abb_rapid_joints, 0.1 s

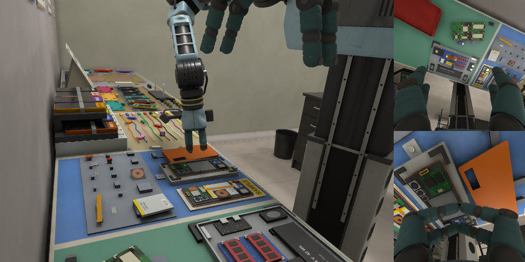R joints 39 87 -96 130 -124 51 4, 203 -299 44, -12 11 -99, -67 -74 0, 0, tips 19 -8 109, 19 9 110, -19 5 108, -19 -7 108. L joints 89 19 -76 93 -90 104 -16, 449 22 350, 0 0 -100, 0 -100 0, 112, tips 19 66 131, 19 -66 131, -19 -66 131, -19 66 131. Torso joints 809. Base. Camera 726 201 356, -68 -66 -32, -71 70 7
T_ROB_R: MoveAbsJ [39.2,87.4,-95.5,130.2,-123.6,51.0,4.3], vmax, fine, tool0;
T_ROB_R: g_MoveTo 0.3;
T_ROB_R: Set_thumb [18.6,-7.9,109.2];
T_ROB_R: Set_index [18.6,8.7,109.6];
T_ROB_R: Set_middle [-18.6,5.3,108.1];
T_ROB_R: Set_ring [-18.6,-6.5,107.9];
T_ROB_L: MoveAbsJ [89.2,19.1,-76.2,93.3,-90.1,103.6,-15.9], vmax, fine, tool0;
T_ROB_L: g_MoveTo 111.7;
T_ROB_L: Set_thumb [18.6,66.1,131.0];
T_ROB_L: Set_index [18.6,-66.1,131.0];
T_ROB_L: Set_middle [-18.6,-66.1,131.0];
T_ROB_L: Set_ring [-18.6,66.2,131.0];
Set_torso [809.0];
Set_base [0.0,0.0,0.0];

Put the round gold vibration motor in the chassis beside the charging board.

T_ROB_R: MoveAbsJ [34.0,86.7,-99.1,135.0,-135.9,48.5,19.5], vmax, fine, tool0;
T_ROB_R: g_MoveTo 0.0;
T_ROB_R: Set_thumb [18.6,-4.1,106.2];
T_ROB_R: Set_index [18.6,1.7,104.7];
T_ROB_R: Set_middle [-18.6,1.1,105.4];
T_ROB_R: Set_ring [-18.6,-2.6,105.1];
T_ROB_L: MoveAbsJ [89.2,19.0,-76.3,93.2,-90.1,103.6,-15.9], vmax, fine, tool0;
Set_base [-0.3,-0.1,0.0];
